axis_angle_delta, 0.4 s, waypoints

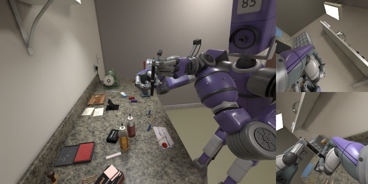R 553 -5 331, 1 97 -25, 100 0 3, 2, tips 18 34 106, 19 56 107, 7 46 63, -10 44 56. L 555 -17 422, 86 -50 7, -50 -87 -2, 0, tips 17 -36 106, 19 -54 108, 6 -45 63, -10 -42 56. Camera 747 354 503, -32 -85 -41, -93 37 -4

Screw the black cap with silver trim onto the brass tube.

right position: 0.0 0.1 0.0; rotation: -0.73 0.69 -0.02 0.7; gripper: 0.0; thumb: 0.1 0.8 -0.4; index: 0.1 -0.8 -0.4; middle: 0.0 0.0 0.0; ring: 0.0 0.0 0.0
left position: -0.3 -0.4 -0.2; rotation: 0.06 0.01 -1.00 34.9; thumb: 0.1 -0.9 -0.5; index: 0.2 0.9 -0.7; middle: 0.0 0.0 0.0; ring: 0.0 0.1 0.0
